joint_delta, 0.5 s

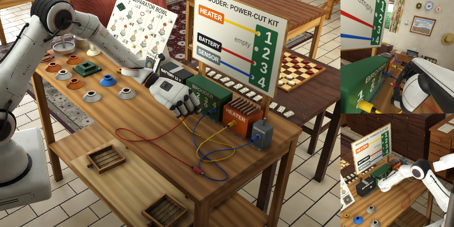R joints -27 41 99 -101 69 141, 745 112 38, 50 -14 -86, 34 -87 35, 0, tips 25 52 154, 26 79 156, 9 65 87, -15 62 78, -32 60 71. Torso joints 506. Base. Camera 235 -1037 951, 27 76 -59, 94 -34 0

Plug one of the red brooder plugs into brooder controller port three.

R506522437547501388500t502509496i501492496m500500501r500499501l501500500 B500500500
